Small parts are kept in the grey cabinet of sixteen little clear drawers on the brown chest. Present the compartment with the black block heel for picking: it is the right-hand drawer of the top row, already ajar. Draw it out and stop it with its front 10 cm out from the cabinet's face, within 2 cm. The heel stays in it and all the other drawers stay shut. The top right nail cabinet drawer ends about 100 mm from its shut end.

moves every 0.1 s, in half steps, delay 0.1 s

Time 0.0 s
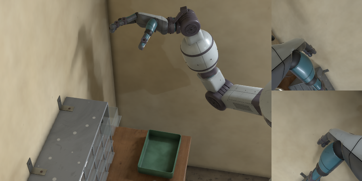C544 R482753588432514428426485566119t521486652i530630654m506630655e584857614 L465746403454517587584477549119t521513652i530370654m506370654e551834332

hold
R502500490506500499500t500503501i500497501m500496500
R505502472514502497500t500504501m500499500
R510504451525502495500t500512503i500493502m500496500
R511506435532502493500t500501500i500498500
R514506427536502491500t500502500i500497500m500495500
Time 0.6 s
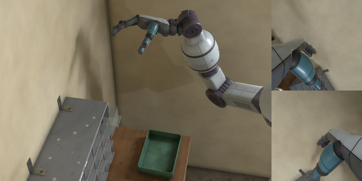C544 R483755580432526432427477564110t521494654i530623655m506626654e584853618 L465746403454517587584477549119t521513652i530370654m506370654e551834332

R514506424537502492500t500502499i500497499m500495500
R514508424537502492500t500504500i500496500m500495500
R511510425537502492500t500504500i500496500m500495500
R511510425537502492500t500504500i500495500m500493500
R510510422537502492500t500504500
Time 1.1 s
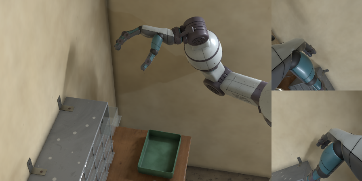C544 R486758561433551446426463556098t522499654i530617655m506618654e580839623 L465746403454517587584477549119t521513652i530370654m506370654e551834332

R510510422538502490500t500506500i500494500m500494500
R509512424538502490500t500504500m500495500
R508512422537502492500t500506500i500493500m500493500
R508514422537500492500t500508500i500496500
R506516421537500492500t500510500i500494500m500493500
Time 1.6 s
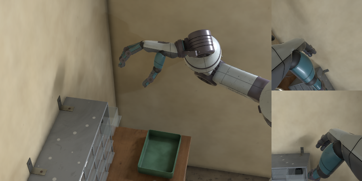C544 R489762543436570468424451544080t522508654i530608655m506608654e567824621 L465746403454517587584477549119t521513652i530370654m506370654e551834332

R505518423538502490500t500509500
R502520423537502492500t500509500i500493500m500493500
R499522424537502492500t500503500i500492500m500495500e440432463
R492530427537502492500t500504500i500490500m500493500e453414473
R486534432538502490500i500495500e465398483
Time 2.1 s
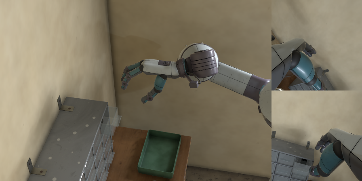C544 R489768524442581495421445528060t522518654i530597655m506598655e552807613 L465746403454517587584477549119t521513652i530370654m506370654e551834332

R480536447533502491500t500503500i500495500m500495500e478410490
R477534470526500494500t500503500m500496500e490438493
R481526489515500496500t500504500i500497500m500497500e497472498
Rt500504499i500496499e500492500
Rt500509499i500493499m500497500
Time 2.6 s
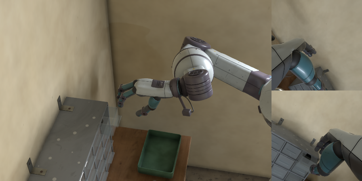C544 R484776518446583512419444518048t522524653i530591655m506592654e548793611 L465746403454517587584477549119t521513652i530370654m506370654e551834332

Rt500501500i500499500m500499500
Ri500503500
R496502499m500501500
R483510503t500498500i500502500
R471522507
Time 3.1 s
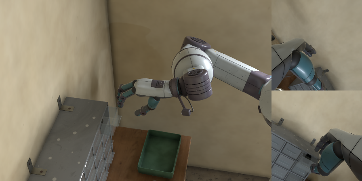C544 R483776518445583511419444518047t521525653i530591654m506592654e548794611 L465746403454517587584477549119t521513652i530370654m506370654e551834332

R462534510
R459544510
R464552509
R473554508502500501500e513530509
R485552504e511526505
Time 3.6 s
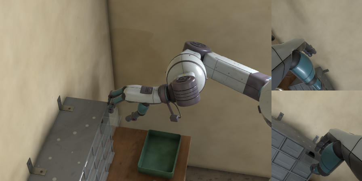C544 R475787520446583512419445518047t521524653i530592654m506592654e551801613 L465746403454517587584477549119t521513652i530370654m506370654e551834332

R493544503500500500500t500503500i500499500m500498500e512522508
R497534501t500505500i500496500m500495500
R499522502t500505500m500495500
Rt500504500i500496500m500495500
R501504498t500504500i500496500m500495500
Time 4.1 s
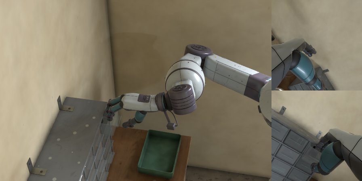C544 R474795520446583512419445518037t522529653i530588654m506586654e553806614 L465746403454517587584477549119t521513652i530370654m506370654e551834332

Rt500504500i500496500m500495500
R500500500t500504500i500496500m500499500
Rt500504500i500496500m500501500
Rt500504500i500496500
Rt500504500i500496500
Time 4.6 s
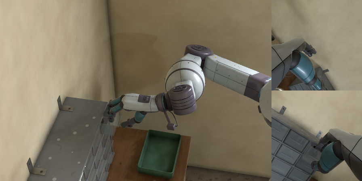C544 R474795520446583512419445518027t522535653i530581654m506584655e553806614 L465746403454517587584477549119t521513652i530370654m506370654e551834332

Rt500504500i500502500
Rt499504500i500503500
Rt499504500
Rt500501500i500499500m500499500
Rt500503498i500496499m500498499
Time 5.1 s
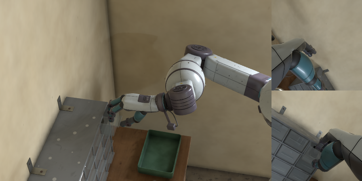C544 R474795520446583512419445518023t521540653i530582654m506584655e553806614 L465746403454517587584477549119t521513652i530370654m506370654e551834332

Rt501507498i500494499m500497499
Rt501509498i500493499m500497499
Rt501508498
Rt501508498m500498500
Rt500509497i500494498m500497499
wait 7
R512496496
R523498494
R536498491
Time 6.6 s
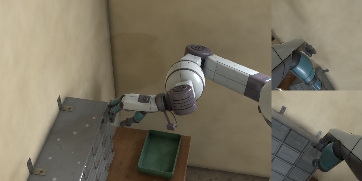C544 R475795520446583512419445518019t521541653i530580654m506581654e553806614 L465746403454517587584477549119t521513652i530370654m506370654e551834332

R543498491
R547498489e498490499
R546498490
R537498492
R527498492
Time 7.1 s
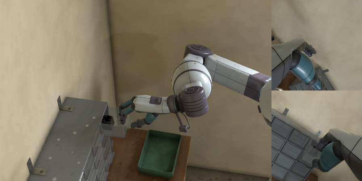C544 R485795518446583512419444518019t521541653i530580654m506581654e552805614 L465746403454517587584477549119t521513652i530370654m506370654e551834332

R515498496
hold
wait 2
Rt501505499i500497500m500499500
Rt500501500i500499500m500499500
Rt500499500i500501500m500501500
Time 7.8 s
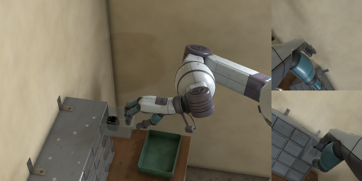C544 R488795517446583512419445518022t521539653i530581654m506581654e552805613 L465746403454517587584477549119t521513652i530370654m506370654e551834332

hold
Rt500499500i500501500m500502500
Ri500501500m500502500
Rt500496500i500504500m500504500
Rm500502500
Rt500496500
Rt500496500
R500492500t500495500i500502500m500502500
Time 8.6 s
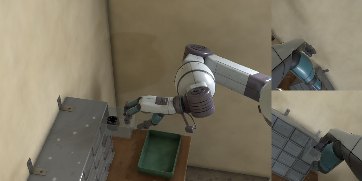C544 R488795517446583512419445518030t521534653i530585654m506585654e552805613 L465746403454517587584477549119t521513652i530370654m506370654e551834332

R500478500t500492500i500506500m500506500
R507458497501500498500t500490500i500509500m500509500
R515438496t500489500i500510500m500510500e485446490
R532422493499500497500t501489500i500511500m500510500e492406497
R548416490499502497500t501489500i500511500m500511500e505364503
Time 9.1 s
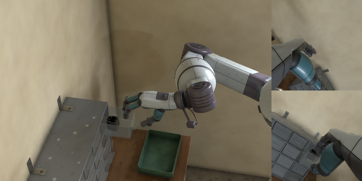C544 R490785517446584512418445518055t521521653i530596654m506596654e550794612 L465746403454517587584477549119t521513652i530370654m506370654e551834332

R566420485501502496500t500491500i500508500m500509500e519344508
R579430481499500494500e533344508 Le500500500
R577444483e539366503
R565460487e537394499
R542476492501500496500e524432497
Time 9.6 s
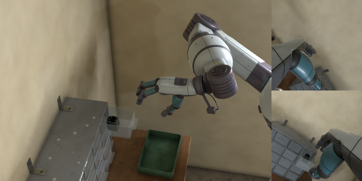C544 R509767512448585512417447518075t521510653i530605654m506606654e557760614 L465746402454517587584477549119t521513652i530370654m506370654e551834332

R519490496e511468495
R506498499499500497500e503492499
hold
hold
hold
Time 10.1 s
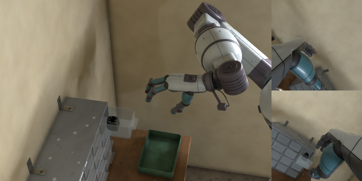C544 R511766512450586512416449518075t521510653i530605654m506606654e559756613 L465746403454517587584477549119t521513652i530370654m506370654e551834332

hold
hold
hold
hold
hold
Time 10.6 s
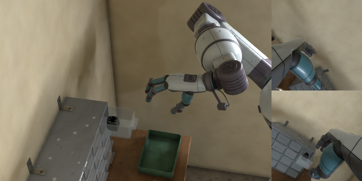C544 R511766512450586512416449518075t521510653i530605654m506606654e559756613 L465746403454517587584477549119t521513652i530370654m506370654e551834332

hold
hold
hold
hold
hold
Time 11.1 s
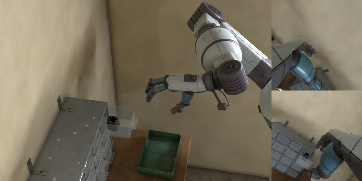C544 R511766512450586512416449518075t521510653i530605654m506606654e559756613 L465746403454517587584477549119t521513652i530370654m506370654e551834332

done
